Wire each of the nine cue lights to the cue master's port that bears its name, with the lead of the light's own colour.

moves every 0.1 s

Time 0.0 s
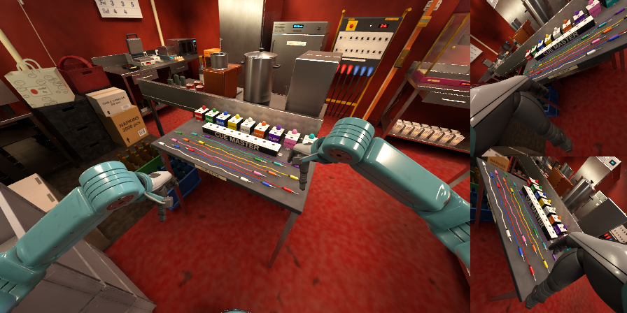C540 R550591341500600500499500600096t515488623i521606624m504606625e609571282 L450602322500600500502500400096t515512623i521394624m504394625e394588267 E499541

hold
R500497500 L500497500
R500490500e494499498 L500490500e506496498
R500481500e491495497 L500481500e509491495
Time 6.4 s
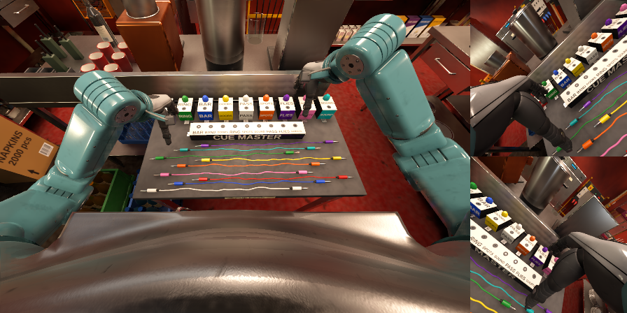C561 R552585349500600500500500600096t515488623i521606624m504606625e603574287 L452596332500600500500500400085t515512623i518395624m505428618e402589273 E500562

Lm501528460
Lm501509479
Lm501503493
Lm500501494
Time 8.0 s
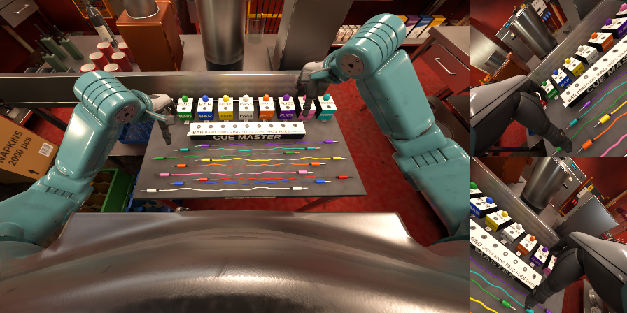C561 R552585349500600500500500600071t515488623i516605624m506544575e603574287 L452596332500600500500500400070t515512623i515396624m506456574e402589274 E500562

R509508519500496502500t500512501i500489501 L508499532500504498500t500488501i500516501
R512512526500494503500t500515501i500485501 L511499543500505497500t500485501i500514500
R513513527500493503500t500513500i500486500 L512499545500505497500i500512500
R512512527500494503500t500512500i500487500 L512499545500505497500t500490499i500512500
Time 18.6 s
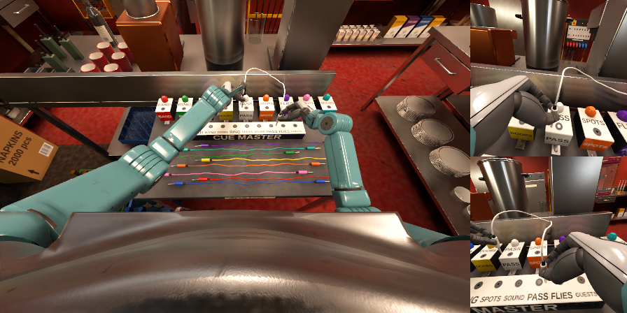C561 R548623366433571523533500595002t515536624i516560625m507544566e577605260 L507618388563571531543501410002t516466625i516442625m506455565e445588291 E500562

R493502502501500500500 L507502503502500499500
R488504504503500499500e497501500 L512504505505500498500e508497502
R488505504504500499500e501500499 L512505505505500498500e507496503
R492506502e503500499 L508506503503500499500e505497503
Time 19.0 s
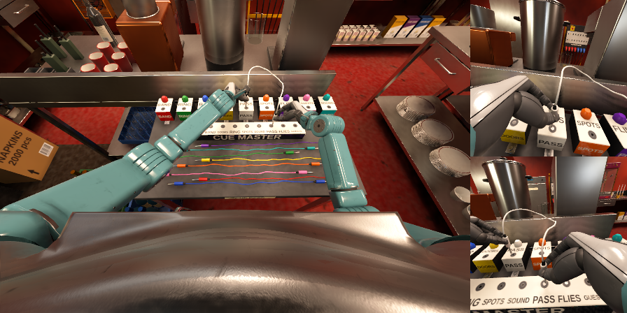C561 R544625367434570526533495594002t515536624i516560625m507544566e577605260 L512620390565568535543505410002t516466625i516442625m506455565e447587292 E500562

R496507501501500500500e501500499 L504507501e503498502
R499508500e500500499 L501508500e500498502
R500509500e500500499 L500509500e500498502
R500510500 L499510500e500499501
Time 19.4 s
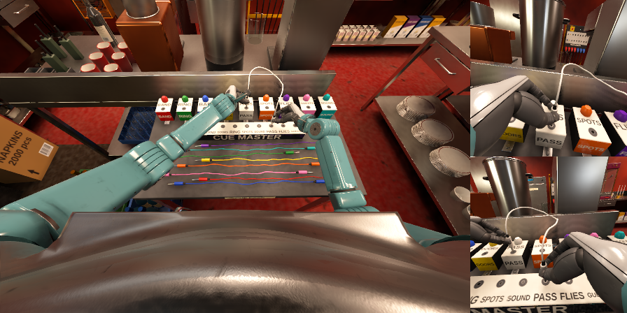C561 R543628367434570526532495594002t515536624i516560625m507544566e577605260 L512623390565567535543505410002t516466625i516442625m506455565e448586293 E500562

R500506500 L500506500t500494498m500501501e500499501
hold
R500502500
hold
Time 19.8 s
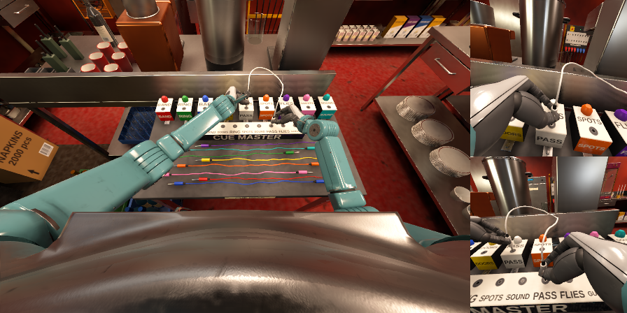C561 R543630367434570527533495594002t515536624i516560625m507544566e577605260 L512624390565567535543505410002t516466624i516442625m507456566e448586293 E500562

Rt500504499i501496499 Lt499496499i501505499
Rt500501500i500499500 Lt499499500i500502500
Rt500499500i500501500 Lt500501500i500499500
Rt500499500 Lt500501500
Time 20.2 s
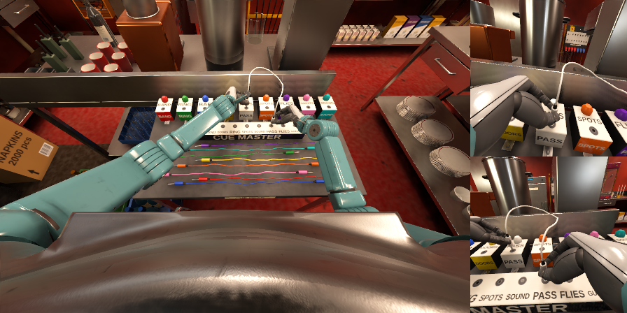C561 R543630367434570527533495594003t516535625i516561626m507544566e577605260 L512624390565567535543505410003t516467624i516441626m507456566e448586293 E500562

Rt500498500i500502500 Lt500502500i500498500
Rt500497500i500503500 Lt500503500i499497500
Lt500503500i499497500
Rt500496500m500500502 Lt500502500i499497500
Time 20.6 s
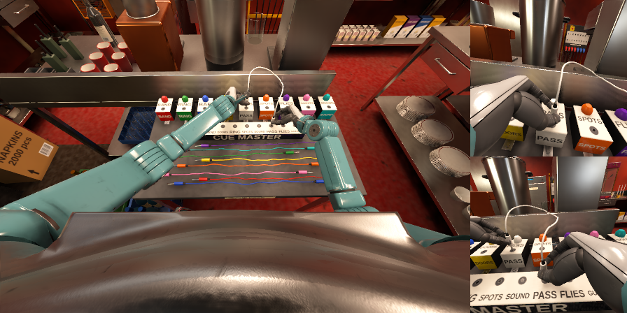C561 R543630367434570526532495594007t515532625i516564625m507544566e577605260 L512625390565567535543505410008t516470624i515438626m507456566e448586293 E500562

Ri499500500m500498504 Li500498500m500500502
Rm500499504
R500498500 L500499500t499500500m500500502
R500492501497500500500m500500502 L501492501497500501500m500500502
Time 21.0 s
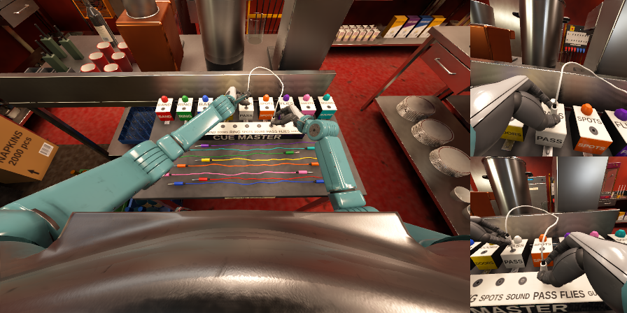C561 R543629367434570526532496594009t515530624i515564626m507543570e577605260 L512624390565568535543504410009t516470624i515436626m507456568e448586293 E500562

R499486503495500501500m500500502 L502486502494499502500m500500502
R499488503m500500502 L502489502495500502500m500500502
Rm500500502 Lm500500502
Rm499500502 L500500500499500500500m500500502
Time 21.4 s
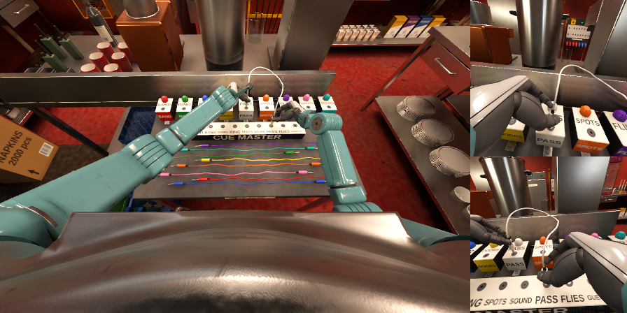C561 R543626368433571523533500595009t515530624i515564626m507543572e577604262 L513621390563571531543500410009t515471624i515436626m507456570e448583296 E500562

Rm499500502 Lm500500502
Rt500503500i501497500m500501502 L500499500t500497500i500504500m500500504
Rt500505500i501495500 Lt500495500i500506500
Rt500505500i501494500 Lt500495500i501506500
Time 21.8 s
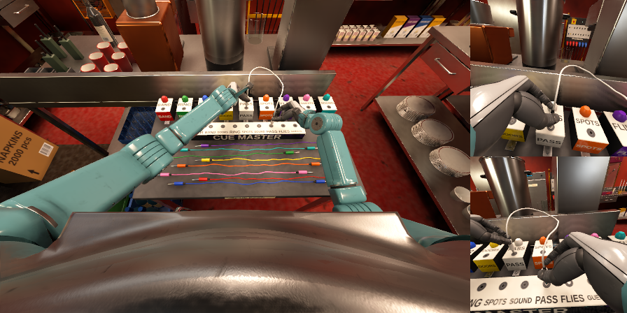C561 R543626368433571523532499595005t515533625i516561626m507544574e577604262 L513620390564571531544500410003t515467624i516440626m507457574e448583296 E500562

Rt500505500i500494500 Lt500495500i501507500
Rt500505500i500495500 Lt500495500i501506500
Rt500505500i501494500 Lt500495500i501506500
Rt500505500i501494500 Lt500497499i501505498m500500499
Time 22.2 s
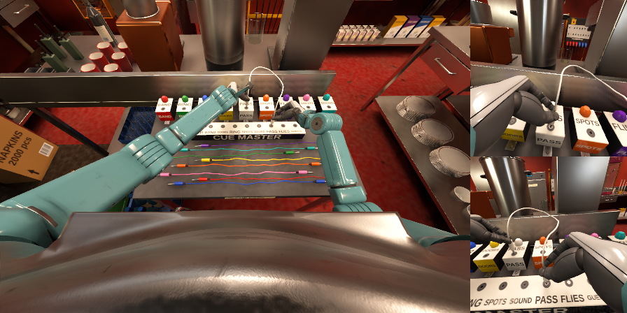C561 R543625368433571523532499595000t516537625i516556626m507544574e577604262 L513620390564571531544500410000t515464625i516444627m507456575e448583296 E500562

Rt500504498i501495498m500500499 Lt500494497i501508496m500500497
Rt501511496i502488496m500500497 Li501506497
Rt501516495i503484494 Li500503498m500500497
Ri502485495m500500497 Lt501494498m500500497
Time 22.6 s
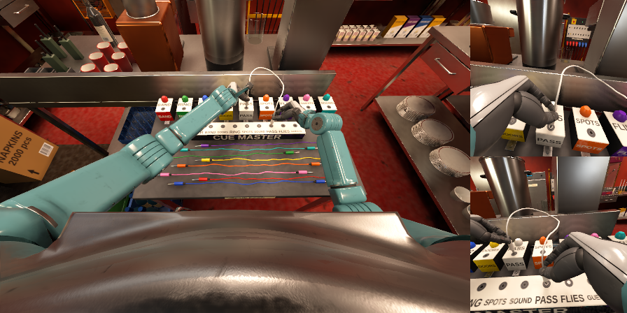C561 R543626368433571523532499595000t516538625i518554626m507544572e577604262 L513621390564571531544500410000t515464624i516445626m507456571e448583296 E500562

Rm500500497 Li501505498m500500497
R500499500m500500497 L500499500t501496499m500500497
R500500500499500500500m500500497
Lm500500497
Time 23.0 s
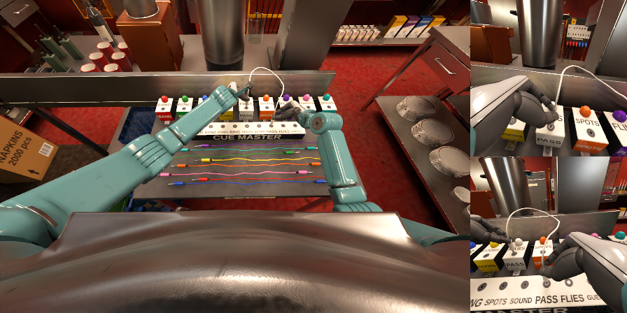C561 R543625368433571523533500595000t515538625i516555626m507544568e577604262 L513620390564571531544500410000t516464624i517445625m507456568e448583296 E500562

Rm500500497 L500501500
R500502500 L500502500
R500505500m500500497 L500505500
R500509499 L500508499
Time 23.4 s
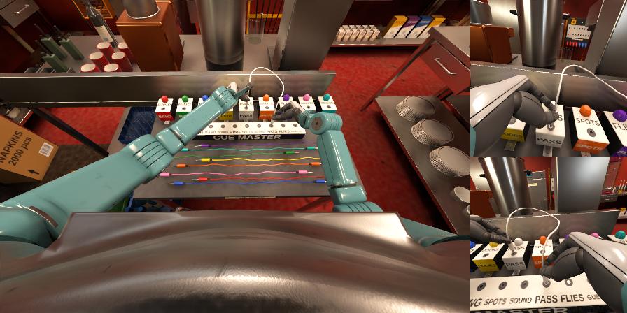C561 R543626368433571523533500595000t515538625i516555626m507544565e577604263 L513621391564570531544500410000t516464624i517446625m507456566e448583296 E500562

R500511499m500501498 L499510499t500494499
R500510500 L498512499t499493498i500506498m500499499
R500512499 L499514499t499491498i501507498m500499498e500500500
R499513498 L500512499t499491497i501508497e499499501
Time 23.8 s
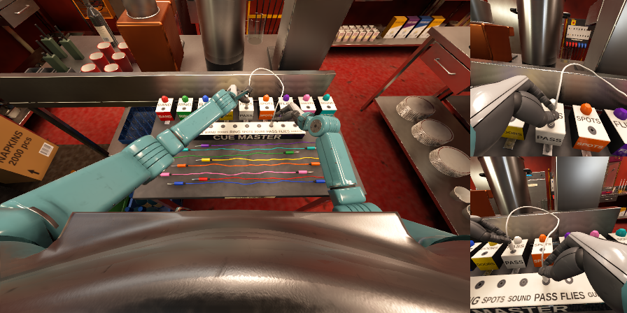C561 R543629368433570524533499595000t516538625i516555626m507545564e577604262 L513623391564570531543501410000t517463624i517445625m507455565e449584296 E500562

R499512498 L499512499t499490497i501510497m500500498
Lt499489496i501512496
Lt499493498i501508498
Lt499494498i501507498m500500502
R500507500 L499512499m500500503
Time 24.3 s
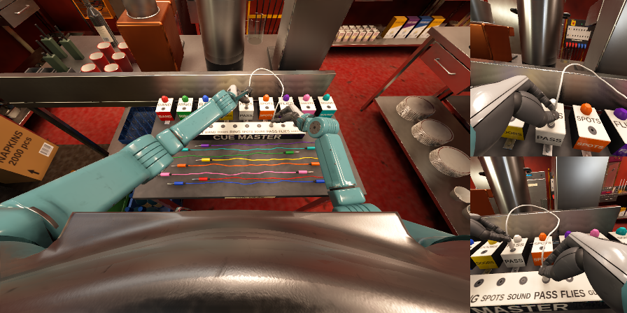C561 R543630368433570524533499595000t516538625i516555626m507545564e577605262 L513623391564570532543501410000t517464624i516446626m507455564e448583296 E500562

R500509500 L499514499
R500512500 L499517499e501499500
R499513500 L499519499m500501502e501498501
R499514499 L499521498e503499500
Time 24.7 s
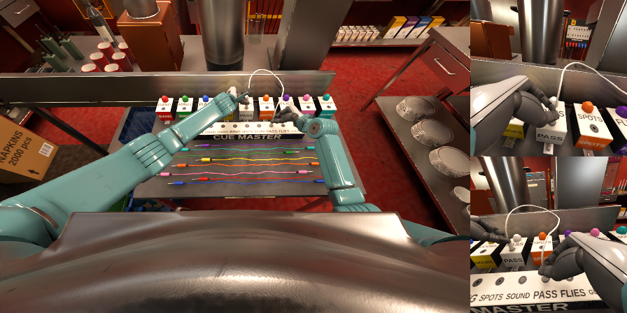C561 R544631368433570524533499594000t517538625i516555626m507545564e577605262 L513626391564570532544501410000t517464624i516446626m507456567e448583297 E500562

R499514499 L500515499e503500500
hold
hold
hold
R500508499t498513495i502487495 L500507499t499497499i500504499
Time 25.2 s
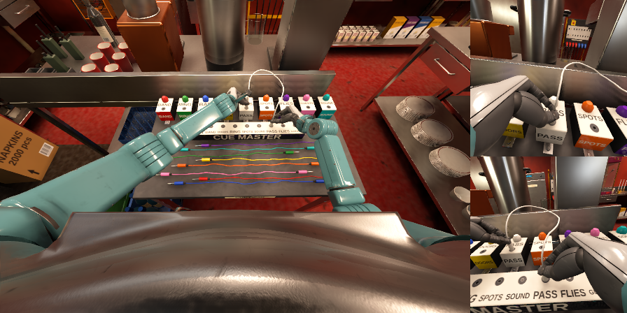C561 R544631369433570524533499594000t518538625i516555626m507545564e577605262 L513626391564570532543501410000t517464624i516446626m507456568e448582297 E500562

R501503499t498504498i501497498m500499504 L499502499t501500500i500501500
R505496498t498493499i500508499m500499505 L495495497t500501500i500499500
R511488495t498490499i499512499m500499508 L490488494t500502500i500498500
R517478491500500499500t498489499i498512499 L485477491499501501500t500503500i500497500
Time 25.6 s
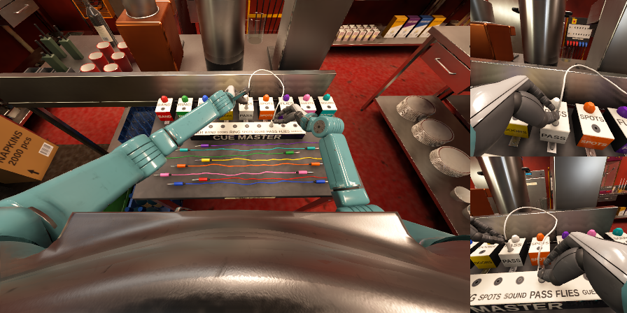C561 R547627366433571523533500595007t516531624i516563625m507544570e578604261 L510622388563571531544500410000t517465624i516444626m507456568e444583296 E500562

R520474487499499497500t499494500i499507500m499501504 L480471488498502503500t499508500i499490500m500500503
R521471481498497493500i500502500m500500502 L479465485497504507500t499508500i499490499m500501503e465491505
R522471476496495489500m500500502 L479463481496506511500t499505500m500501504e466484508
R521474474496494486500 L478466476495508513500m499500502
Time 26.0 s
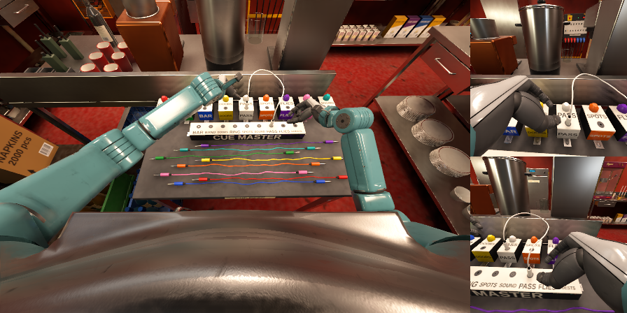C561 R556615357442580517528500596014t515527624i515567625m507544574e588602258 L500608381556579524538501407011t516473624i516435625m507457571e430580297 E500562

R519478475496493485500 L477474472494508514500t499500500m499500502
R517485478496493485500 L474486468494508515500m500500502
R516491482496493485500 L471496464494509515500m500500502
R515496484496493485500 L469503462495509515500m500499502
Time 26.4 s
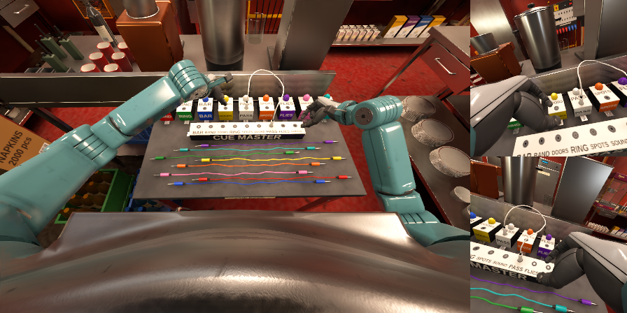C561 R564610348460591508518500598014t515527624i516567625m507544574e598597257 L488603366540591511526500403012t515473624i515434625m506457574e417576297 E500562

R515498485497493485500 L468507460495509516500m500499501e468493490
R515500486498493485500 L468509459496509516500e470492489
R514501485498494484500 L469510460497508516500e472493487
R513503484498494484500 L470512460497508516500
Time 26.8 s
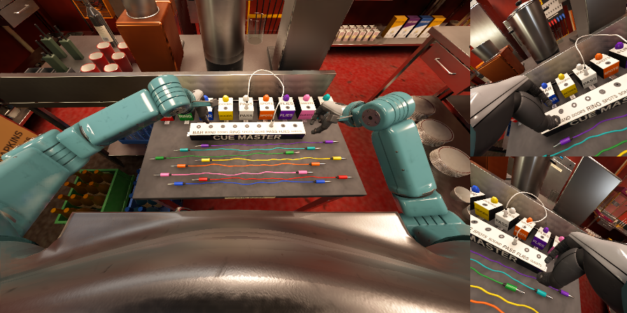C561 R571610341482598502509500600014t515527624i516567625m507544574e605593255 L474607348518598504514501401012t515473624i515434625m506457574e404573292 E500562

R513506482499494485500 L471514461497507516500
R513510479499495486500 L473517462497506515500
R512513477499496486500 L475520463498506515500
R511518476499496486500 L476523463499505515500
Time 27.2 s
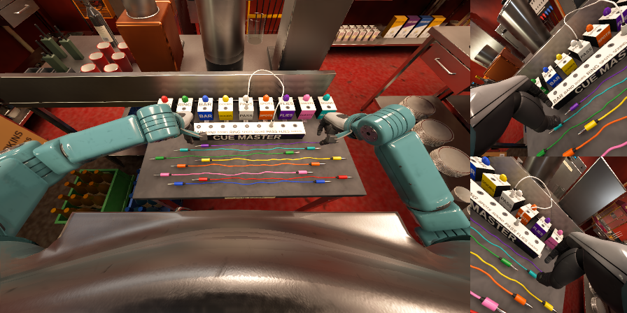C561 R578615332504600500501500600014t515527624i516567625m507544574e611590249 L461615332496600500504501400012t515473624i515434625m506457574e395573285 E500562

R510521474500496486500 L477524464499504514500
R509525471500497486500 L480527465499503514500e492505487
R509527471500498487500 L481529467499502513500e495506488
R508526473500498488500 L484526471499502512500
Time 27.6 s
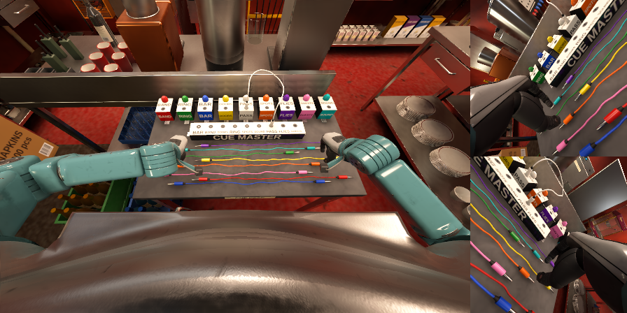C561 R582624321521598501497500600014t515527624i516567625m507544574e614588237 L453624319479598500501500400012t515473624i515434625m506457574e391575278 E500562

R506523477500498490500 L486523476500502510500
R504518484500499493500 L491518483500501507500
R502512490500500495500 L494512489500500505500
R501508495500500497500 L498507495500500503500
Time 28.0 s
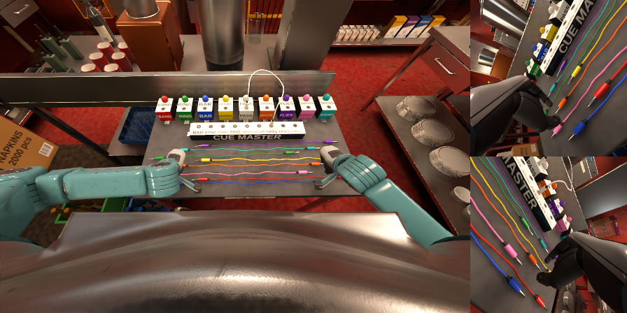C561 R584632313533594502495500600014t515527624i516567625m507544574e613588230 L447632310467594501499500400012t515473624i515434625m506457574e391578274 E500562

R501505498500500498500 L500505499499500502500
hold
hold
R500500501
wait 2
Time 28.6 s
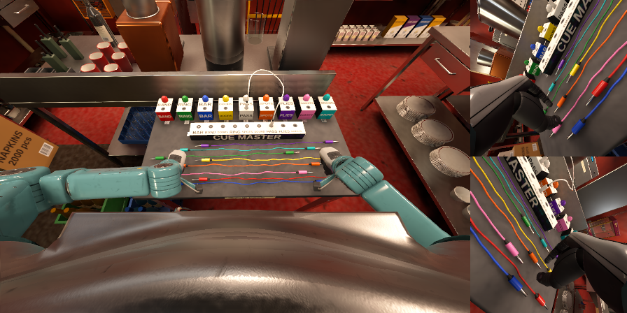C561 R585633313534594502495500600014t515527624i516567625m507544574e613588229 L448633310466594500499500400012t515473624i515434625m506457574e391579275 E500562

hold
hold
L499500501
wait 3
R498507493500500493500 L501507495501501507500
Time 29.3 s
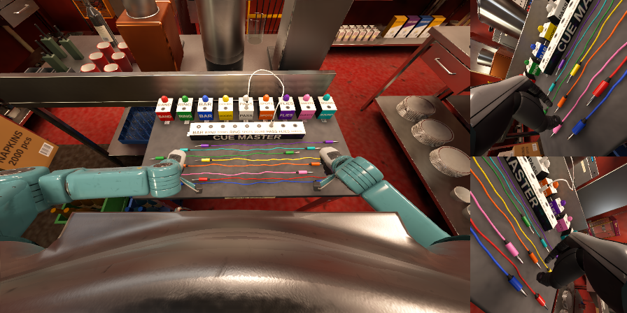C561 R585633313534594502495500600014t515527624i516567625m507544574e613588229 L447633310466594500499500400012t515473624i515434625m506457574e391579275 E500562

R496514487501499487500 L502513490501501513500
R496516484501499484500 L503516487500501516500
R496516484501499484500 L502516488500501516500
R496517486501499485500 L503516490501501515500e523521494
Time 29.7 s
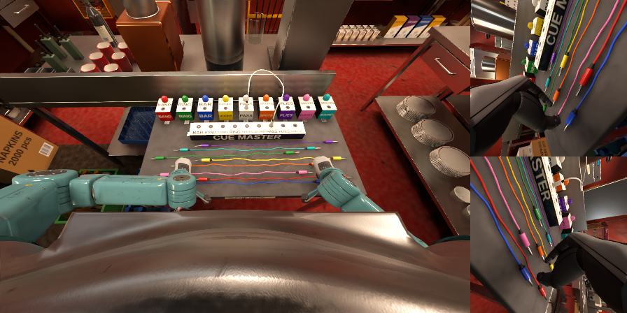C561 R584639307554584503494500600014t515527624i516567625m507544574e607593226 L447639306446584501497500400012t515473624i515434625m506457574e400586276 E500562

R497517488500499486500 L503517492501501514500e521532471
R497518491500500487500 L501519493500501513500e520531467
R497518494501500488500 L500519495500501512500e518521478
R499514496501500493500 L500514499500500507500e512512488
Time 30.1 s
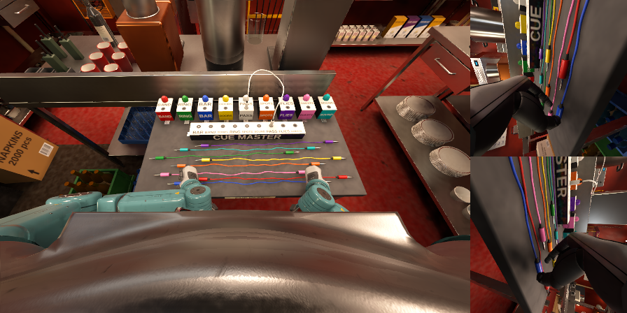C561 R583646303569572504494500600014t515527624i516567625m507544574e600597224 L447646303431572503496500400012t515473624i515434625m506457574e409597266 E500562

R500510496 L500510500500500502500e506506491
R500508495 L500507500e502504492
R500506496 L500506499e502503493
R500503498 L500504500e501502496
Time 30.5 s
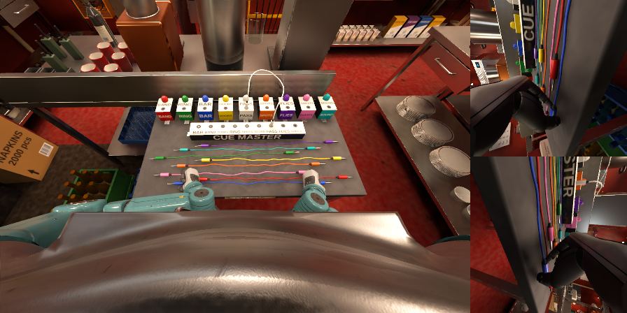C561 R583650302571571505494500600013t514527624i515567625m507544574e600597223 L447650303429571503496500400012t514473624i515434625m506457574e411599263 E500562

Rt501503500i500498500 Lt501497500i500502500
Rt502507499i501493499m500500498 Lt502492499i501506499m500500497
Rt502512497i502489497m500500497 Lt502488497i502510498
Ri502489497m500500497 Lt502491498m500500497
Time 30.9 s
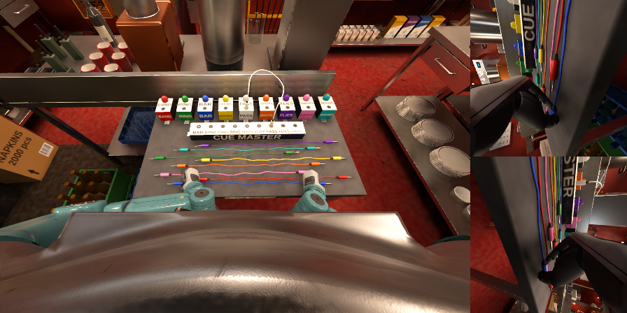C561 R583650301571571505493499600006t515533623i516563624m507544572e600597223 L447650303429571503496501400005t514467623i515436625m507456572e411600262 E500562

Rt501504499i501494499m500500497 Lt501497499i501506499m500500497
Rt500497501i499502501m500500497 Lt500504501i500500501m500500497
R500501502499500500500t501500500i500498500m500500497 L500502498t501500500i501503499m500500497
R500501505t501505499i501495499m500500497 L500501498499500500500t501495499i501507498m500500497e500502495
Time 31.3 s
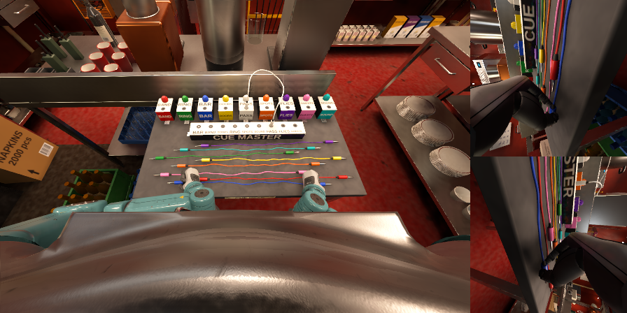C561 R583650302571571505493500600003t515534623i516561624m507544569e599597223 L448649303429571503496501400004t515466623i515437625m507456568e411600262 E500562

R501500506t501507498m500500497 Lt501492498i502510497m500500497e500502494
Rt501509498i501495499m500500497 Lm500500497
Ri501494499m500500497 Lm500500497
Rt501505499i500497499 L500501500t501493498m500499498
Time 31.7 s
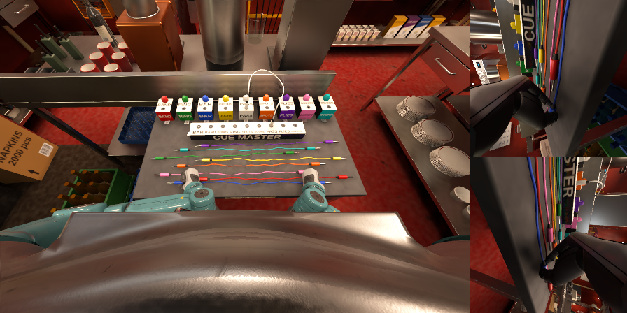C561 R583650303571571505493500600001t515535623i516560624m507544565e599598224 L447649303429571503496500400001t515464623i516440624m507456565e411600261 E500562

Rt501506499i501496499m500501498 Lm500499498
Rt501507498i501495498
Rt500503499i500498499
Rt501504499i500497499
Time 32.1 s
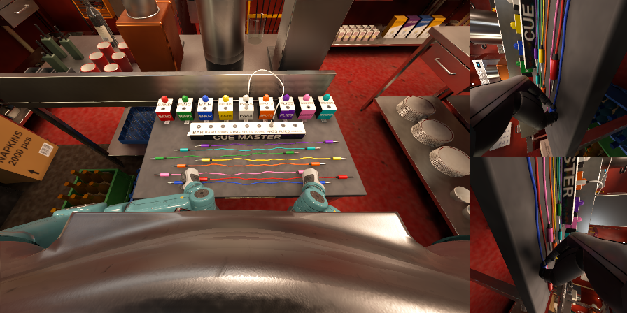C561 R583650303571571504493500600002t515535623i516560624m507545563e599598224 L447649303429571503496500400001t515464623i516440624m507455563e411600261 E500562

Rt501502499i500498500
R499494502500500501500i500499500m500500501 L500495501500500499500
R499485505500500503500m500500502 L501485503500500497500e496500495
R497474512500500505500t500501500 L500474510499500494500t501494499i501506499e495500492
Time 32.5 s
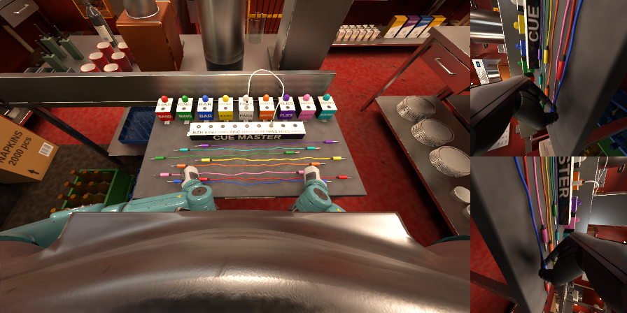C561 R583645304568573504493500600003t516535623i516561625m507545564e600597225 L448645304432573503496500400001t515464623i516440624m507455563e410600260 E500562

R495467520500502507500t500502500i501497499m500499502 L499467518499499492500t501498500i500502500e496500492
R493464528500504509500 L494464526500496491500t501497499i500503499e498500496
R490464534499506511500i500498500e490510535 L489464532501494490500t500495498i500505498e497497506
R488463536500507512500 L487464535501493489500t500494498i500506498
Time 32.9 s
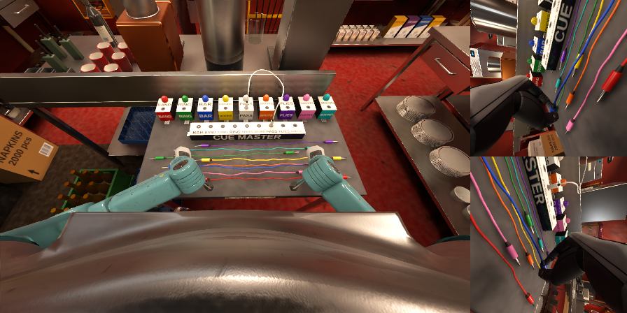C561 R579630317557582500500500600002t515535624i516561625m507544566e598600235 L445630316443582499503500400001t516464623i516440624m507455563e409600259 E500562

R487463537500507512500 L486463536501492488500t500495499i500505499
R485465536501507512500i500496499 L486464535501492488500t500499500i500501500
R483467535501508512500t500503499 L487467534502493488500m500500502
R481468534501508513500 L488469534502493487500t500497499i500503499
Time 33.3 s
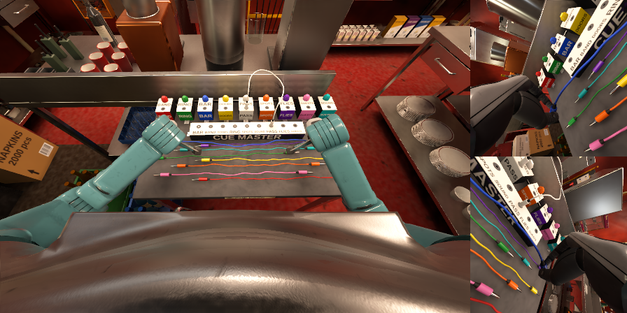C561 R572617330543590496510500599002t515535624i516561625m507544566e588603255 L441617329457590495513500401002t515465623i516439625m507455563e408596267 E500562

R479470534502507514500t499503499 L487470533502493487500m500500502e498488520
R476472533503506514500 L487472532503493486500e495486520
R473473532503507514500e475489538 L488473532504493486500m500500501e497488517
R470475531504507515500e485484537 L488475531504493486500
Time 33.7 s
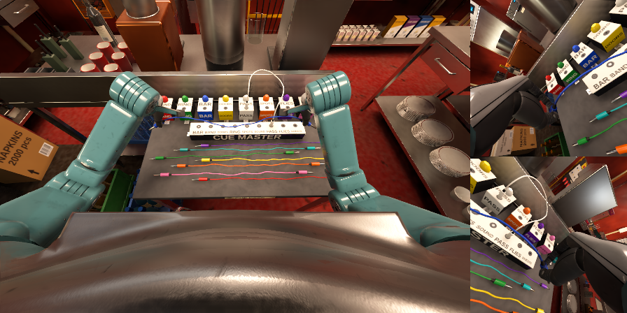C561 R560604346520598495522500598002t514535623i516561625m507544566e575600273 L436604345480598495525500403002t515464623i516439625m507456565e407591276 E500562

R469477530504506515500t501504499i501496499e494480535 L489477531505494485500
R466481528504506515500t501505499i501495499e498480531 L491481529505494485500
R463483526505505515500t501506498i501494498m500501499e498480526 L492483528505495485500
R461486522505504515500t501507498i501492498m500501498e498482521 L495486526505496485500
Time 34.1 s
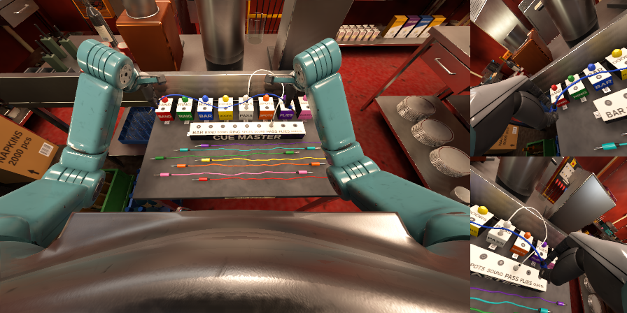C561 R543596358498600501530500595001t515536623i516560625m507544565e573591287 L432596358503600501533500405002t515464623i516439625m507456565e408588281 E500562

R460489519505504515500t501508498i501491497e498484518 L498489524506497486500
R458492516505503514500t501509497i501491497e499486516 L502493523506498487500
R456495513505502514500m500500499e498487514 L505495522505498487500
R455498510505502514500t501510497i502491497e498488511 L508498520505499487500
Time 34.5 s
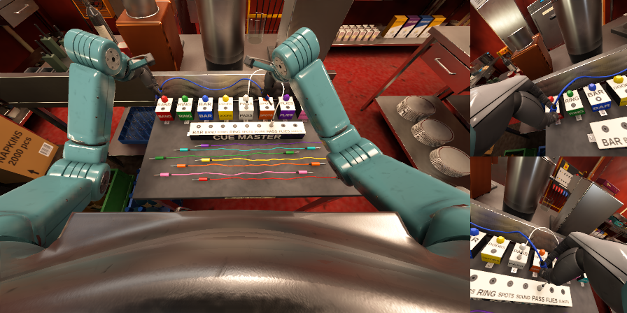C561 R524592365477597508534500594001t515536623i516560625m507545563e572584294 L435592368523597509536500407002t515464623i516439625m507456565e411587284 E500562

R454500508505501513500e497488510 L510500519505501488500
R452503505505500512500e493491508 L513503518505502489500
R450506502505499512500e484499503 L516505517505502489500
R450507501505499512500e476505498 L517507516505502488500
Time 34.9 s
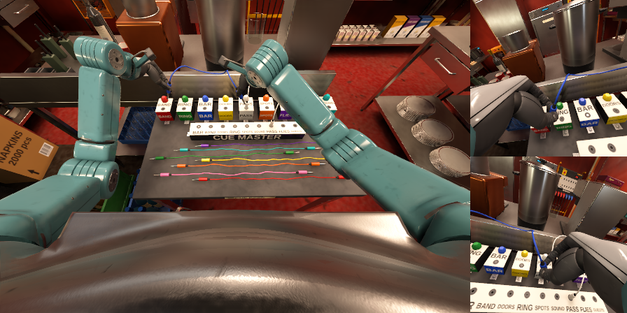C561 R502594368461591515534500594001t515536623i516560625m507545563e568581298 L441594376540591514533500406002t515464623i516439625m507456565e415588285 E500562

R450506501504499512500e472507496 L517507515504503488500
R451508500504499512500e472508494 L517508515504503489500
R453511500504499511500e474508492 L517510515504502490500
R459516499504499510500e481506494 L516514514503502490500
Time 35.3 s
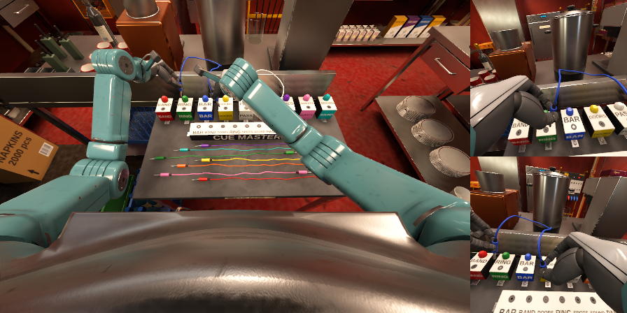C561 R483597368448583518533500594001t515536623i516560625m507545563e556584295 L448597382553583517530500405002t515464623i516439625m507456565e420590286 E500562

R465522497504500509500e490502497 L516519512503502490500
R472530496503500509500e497502497 L514524510503501492500
R478535495503500508500e498506494 L513529507503501493500
R485539494502500506500e500507494 L511531505502500494500e504506495
